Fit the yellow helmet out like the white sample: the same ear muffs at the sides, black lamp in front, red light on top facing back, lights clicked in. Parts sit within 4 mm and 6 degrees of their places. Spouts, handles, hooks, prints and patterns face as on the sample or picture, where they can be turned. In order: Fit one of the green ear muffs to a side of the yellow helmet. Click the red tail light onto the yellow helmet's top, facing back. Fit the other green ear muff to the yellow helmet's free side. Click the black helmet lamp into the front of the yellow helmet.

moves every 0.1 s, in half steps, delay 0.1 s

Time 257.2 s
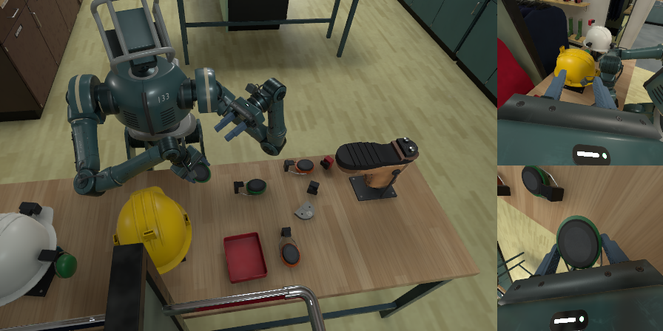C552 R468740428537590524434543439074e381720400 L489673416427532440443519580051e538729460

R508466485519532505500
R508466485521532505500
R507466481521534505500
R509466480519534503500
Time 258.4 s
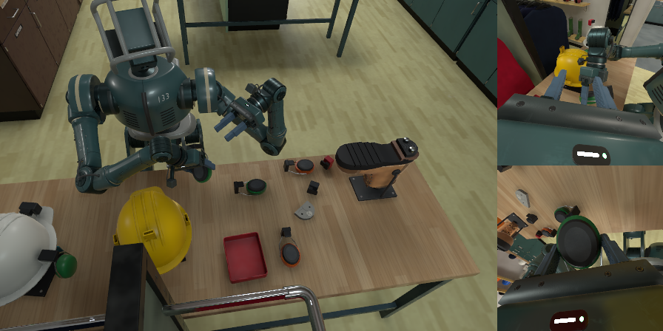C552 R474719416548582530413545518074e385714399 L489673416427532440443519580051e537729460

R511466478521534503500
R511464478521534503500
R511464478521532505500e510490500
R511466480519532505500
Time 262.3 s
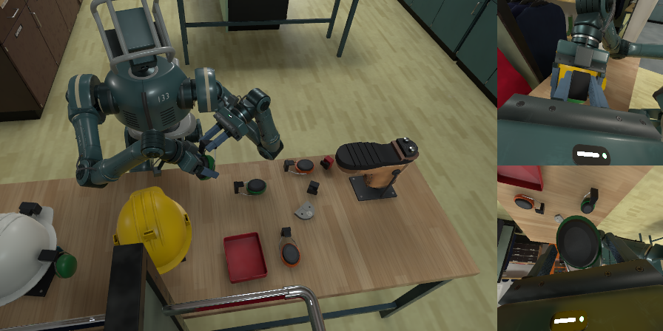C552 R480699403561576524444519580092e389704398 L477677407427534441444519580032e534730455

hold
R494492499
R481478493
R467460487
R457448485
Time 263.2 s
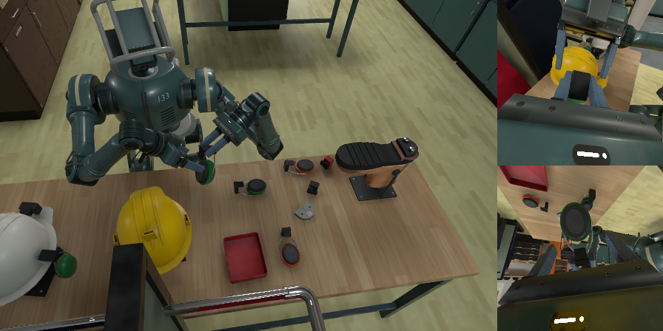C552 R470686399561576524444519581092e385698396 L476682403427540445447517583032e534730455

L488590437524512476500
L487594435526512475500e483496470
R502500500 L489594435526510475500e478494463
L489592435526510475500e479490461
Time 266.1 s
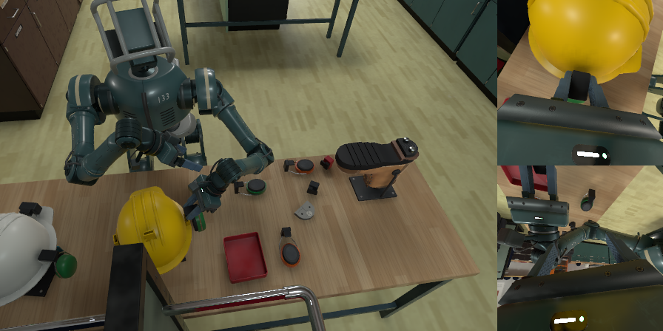C552 R469685399561576524444519581092e384697395 L463723375439576478465499594032e524727440

L500506500
L500510500
L500512500
L500512500
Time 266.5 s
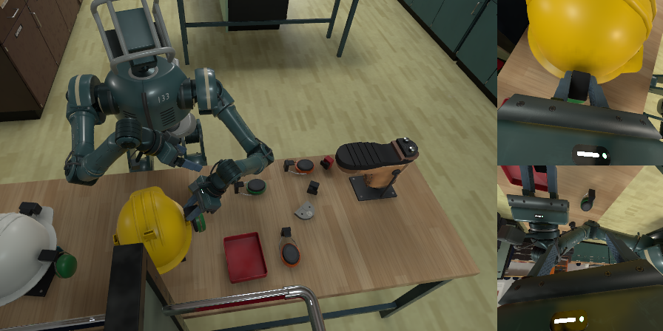C552 R469685399561576524444519581092e384697395 L463725375439576478465499594032e524728440

L500514500
L500518500
L502522500
L502520500
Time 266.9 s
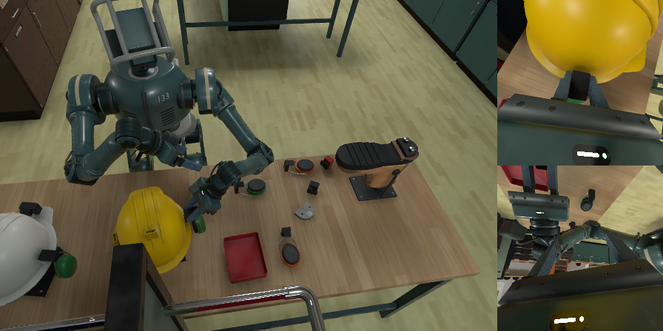C552 R469685399561576524444519581092e384697395 L463726375438575477465499594032e525729441

hold
L500520500
hold
L500520500
L500528500502500498500
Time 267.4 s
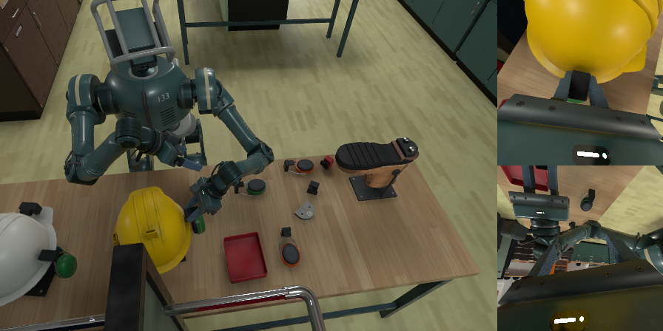C552 R469685399561576524444519581092e384697395 L463726375438575477465500594032e525729442

L500538500502500500500
L500544500502500502500
L500548500
L498546498
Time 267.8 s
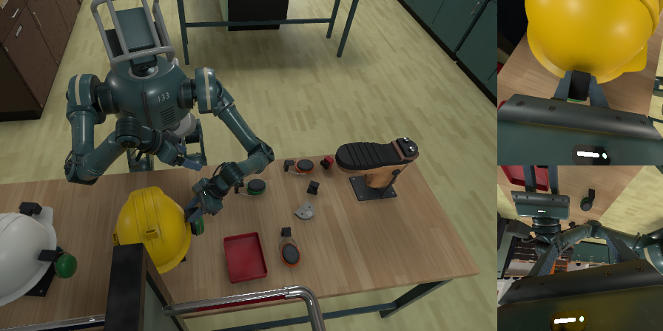C552 R469685399561576524444519581092e384697395 L464728376435572475465501594032e526732445

hold
hold
hold
L493524497
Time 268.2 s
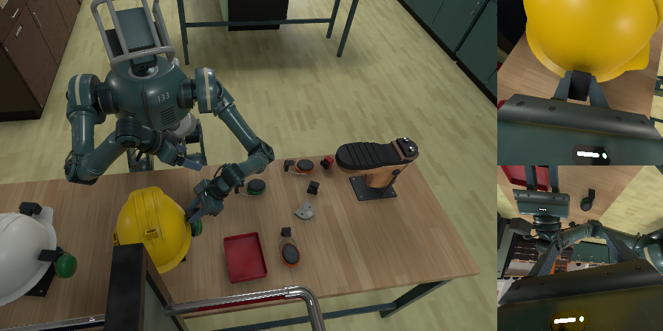C552 R469685399561576524444519581092e384697395 L464729376436572475465501594032e526732445

L493514497505500495500
L493504497507500493500
L493496497505500491500
L493494497
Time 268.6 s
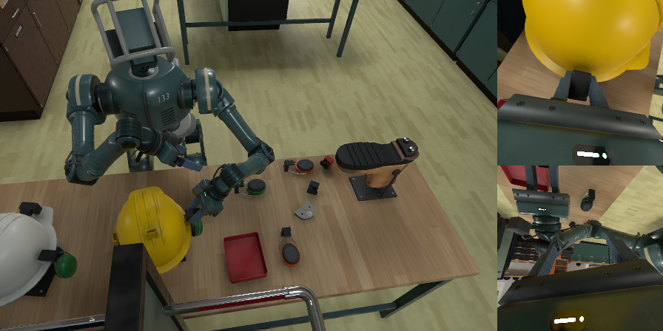C552 R469685399561576524444519581092e384697395 L464729376438575478465499594032e525730443

hold
hold
hold
L498498500500500502515
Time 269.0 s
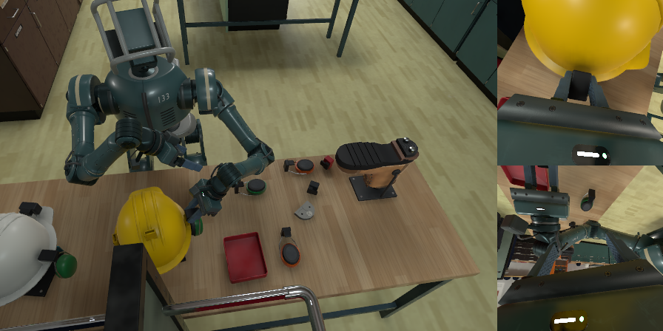C552 R469685399561576524444519581092e384697395 L464729376440577478465499594032e525729442

hold
hold
hold
hold
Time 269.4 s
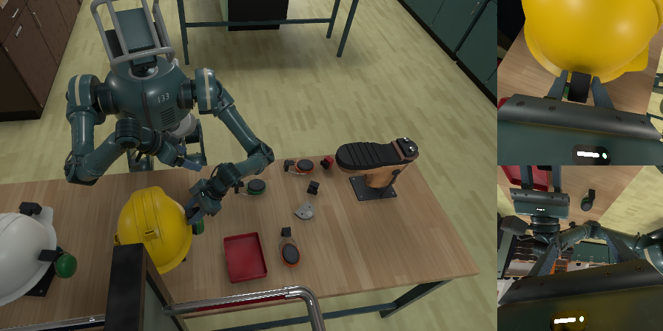C552 R469685399561576524444519581092e384697395 L463728376439576478465499594047e525729442

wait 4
L500502500
hold
hold
hold
L498482498
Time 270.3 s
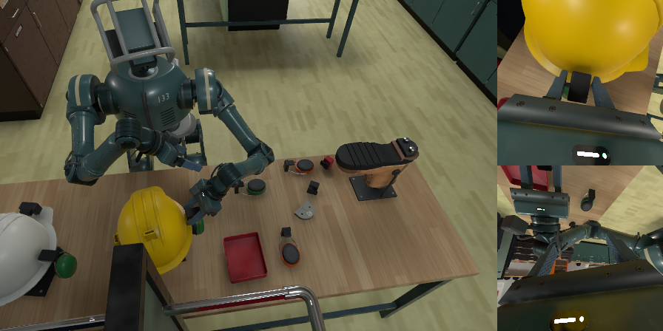C552 R469685399561576524444519581092e384697395 L463728376439576478465499594047e525730442

L494464499
L493456497
L494466499e491488483
L496480499
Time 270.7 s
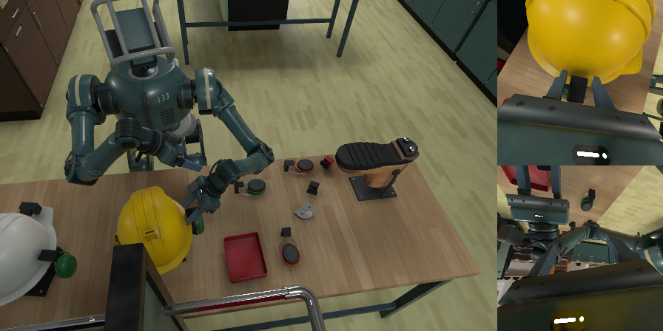C552 R469685399561576524444519581092e384697395 L463723375439576478465499594047e524727439

hold
hold
L502502500500500500460
L502500500500500500460
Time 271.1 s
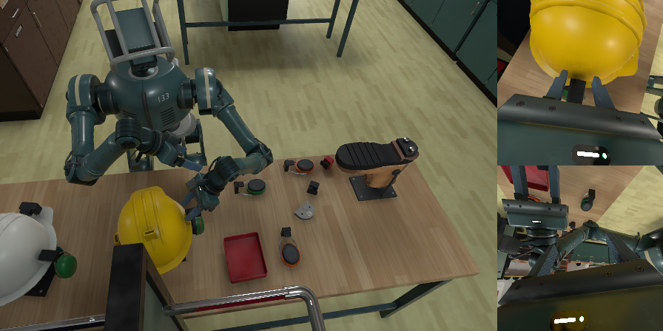C552 R469685399561576524444519581092e384697395 L462720375439576478465499594046e523726438

L500500500500500500460
hold
hold
hold
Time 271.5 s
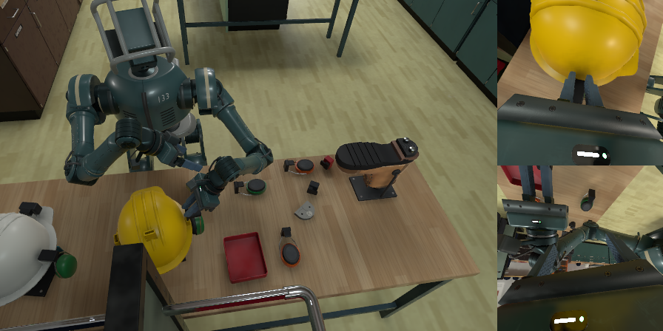C552 R469685399561576524444519581092e384697395 L462720375439576478465499594010e523726438

hold
hold
hold
L500506500
L500512500
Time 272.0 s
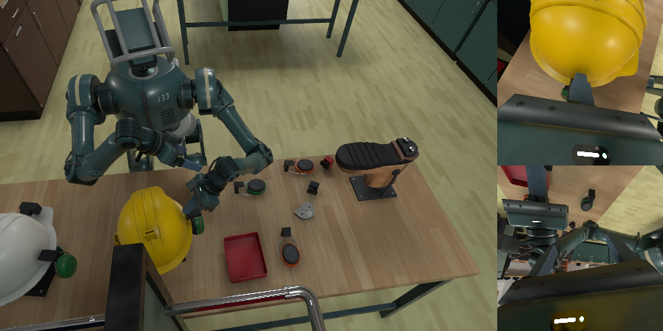C552 R469685399561576524444519581092e384697395 L462720375439576478465499594000e523726438

L500514500
L498512500
L496512499
L491516497500500500500
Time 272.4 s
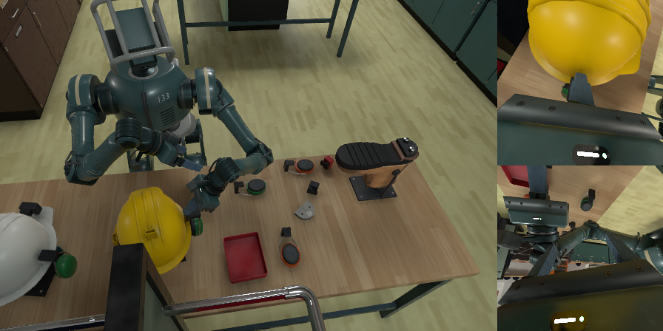C552 R469685399561576524444519581092e384697395 L462722375439576478465499594000e524727439

L491522497
L492530499
L496536501
L496542501
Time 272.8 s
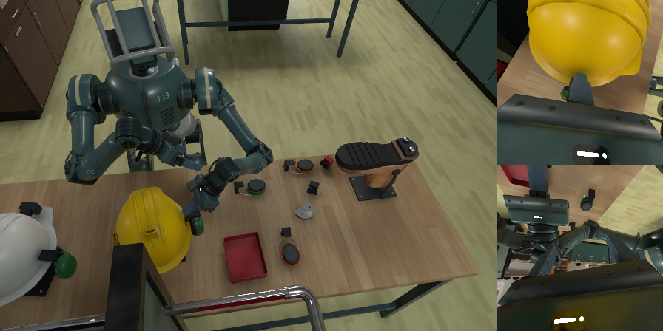C552 R469685399561576524444519581092e384697395 L461722375438575476465501594000e524728440

L494546499
L491548497
hold
L493548497
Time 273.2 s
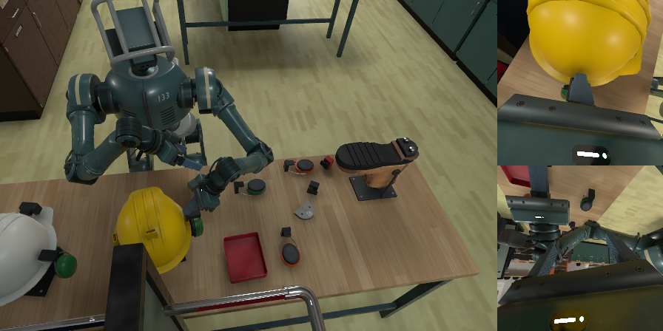C552 R469685399561576524444519581092e384697395 L462723375438574475465501594000e524728440

hold
L496540499
hold
L494546499
L493550497
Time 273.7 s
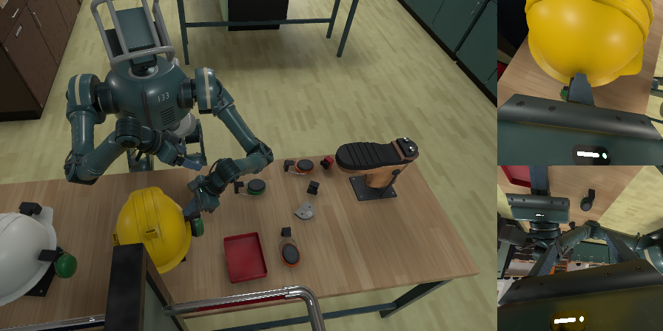C552 R469685399561576524444519581092e384697395 L461723375438574475465501594000e524729441

L493550497
hold
hold
hold
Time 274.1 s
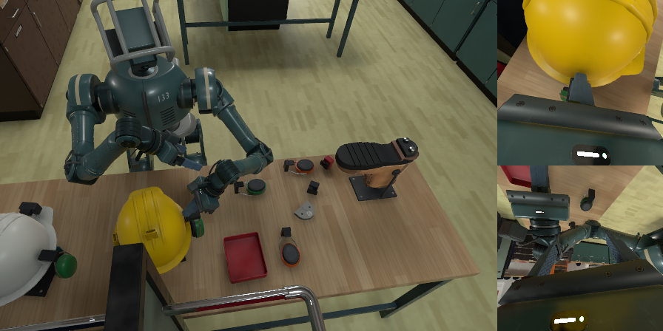C552 R469685399561576524444519581092e384697395 L461725375438574476465501594000e524729441

L496548499
L496556499
hold
hold
R501504494 L494556501
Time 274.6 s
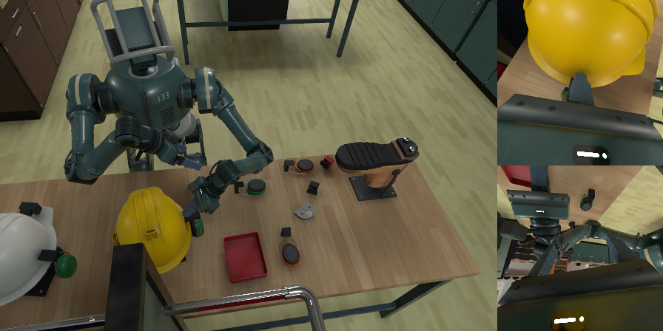C552 R469685399561576524444519580092e384697395 L461725375437573474464502593000e524730442

hold
hold
L492556499
L491554497
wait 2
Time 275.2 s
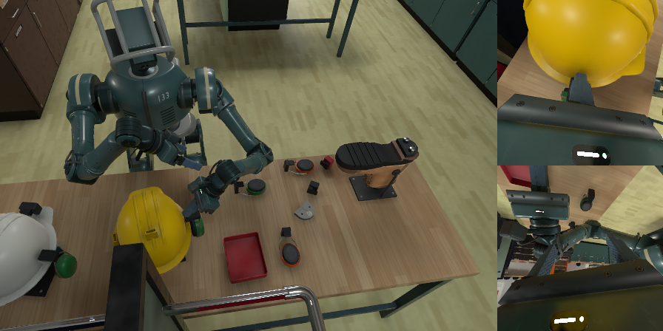C552 R469685400561576524444519580092e384697395 L461725375437574475464502593000e524730441

L494540499
L496528499
L498516498
L498502498
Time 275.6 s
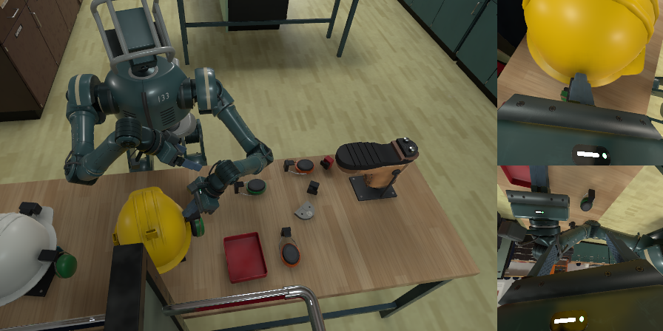C552 R469685399561576524444519581092e384697395 L461725375438575477465500594000e524729440

L500492500
L500484500502500500540
L502482502500500500540
L504484501500500500540
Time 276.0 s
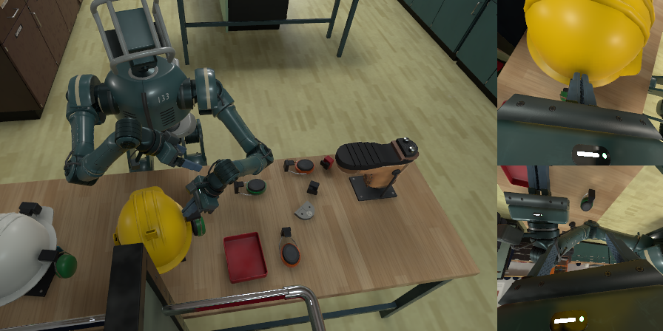C552 R469685399561576524444519581092e384697395 L461723375439576478465499594008e524727439

L507490503500500500540
L509494503500500500534
hold
L502498500
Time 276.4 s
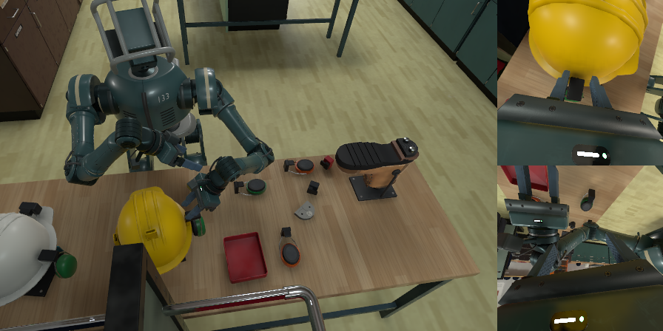C552 R469685399561576524444519581092e384697395 L463721376439576478465499594048e525726439

hold
hold
R500500500493494497480 L519478507e504494499
R498500500487490496500 L537456514500498500511e514480502
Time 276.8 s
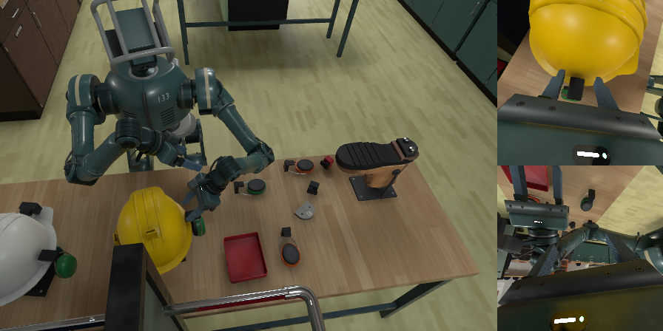C552 R469685399561576524443521579092e384697395 L464719376439576478465499594055e525725439

R496500501483488493500 L545452515502486500500e533468513
R496502501481486493500 L541464516504474499500e543466525
R496502501480484491500 L541478518504466497500e542476536
R496500501480482491500 L546488523504464497500
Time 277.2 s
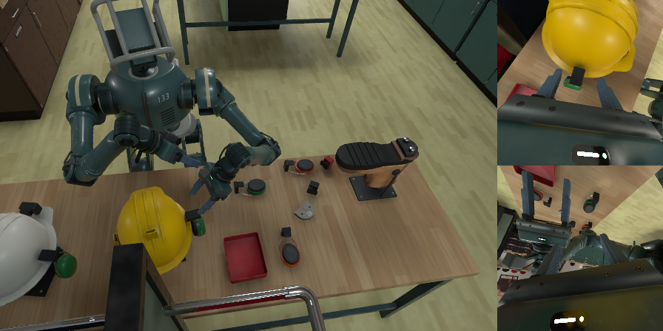C552 R468685399562575520437534570072e383697395 L473711379444577470451498587066e532719443

R496500501480482491500 L555498529504462499500
R498500500478484491500 L562504534504462499500
R498500500478484491500 L568510542504462499500
R496500501478484491500 L575514547504462499500
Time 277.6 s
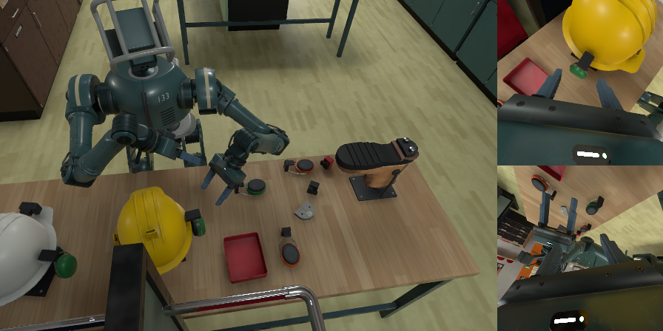C552 R468685399565574517431547555072e381698395 L486711386454578458429496570066e541718456

R496500501480484491500 L579518552504462499500
R496500501480484491500 L582520557506462499500e533494604
R496500501481486493500 L582524557506464497500e523496604
R496500501481486493500 L582526557504466497500e505516590
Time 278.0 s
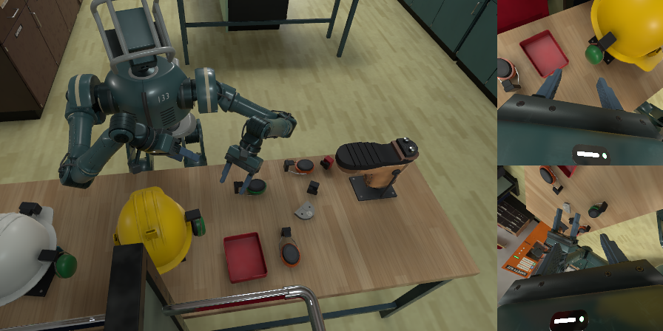C552 R467685399567573515429557541072e379699394 L500715396466580450414495550066e547717473

R498500500481484493500 L582526557504468497500e490542577
R496500501480484491500 L587530561504468499500e474564565
R496498501480484491500 L592532564504466499500e468562564
R496498503480484491500 L592534566506466499500e470544576
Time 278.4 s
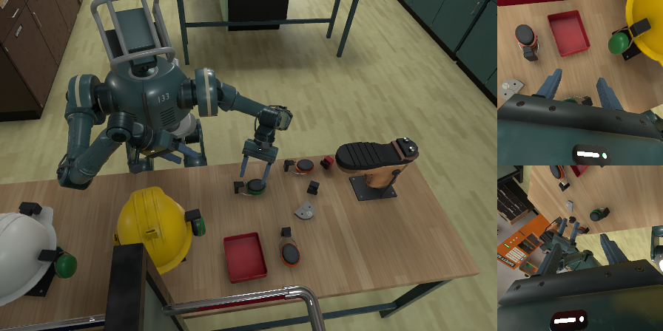C552 R466684399570570512429567522072e377701394 L520721410481581445404495526066e544727493

R498500500478484491500 L592536566506466499500e473524583
R496500501478484491500 L590536564506468499500e473520579
R496500501480484491500 L592536566504468497500e467520572
R496498503480484491500 L590534566504468499500e464518565
